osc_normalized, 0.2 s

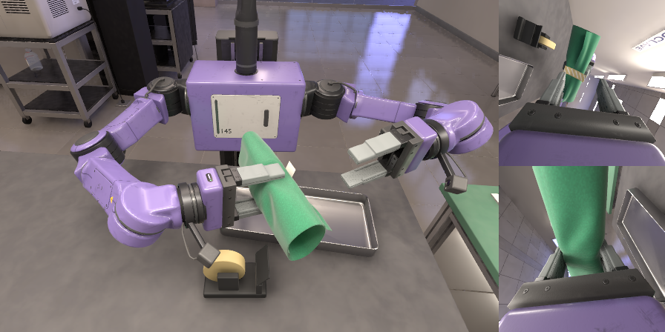R 527 51 230, -35 93 -7, 1 -7 -100, 61. L 512 187 263, 33 -93 -18, 22 -11 97, 60. Base. Camera 867 11 566, -76 0 -65, -1 100 1

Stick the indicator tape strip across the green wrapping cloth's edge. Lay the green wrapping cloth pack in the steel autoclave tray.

[-0.107, 0.083, -0.146, -0.256, -0.361, 0.086, -0.10, 0.001, 0.238, -0.001, 0.000, 0.000, 0.000, -0.28, 0.000, 0.000, 0.000]
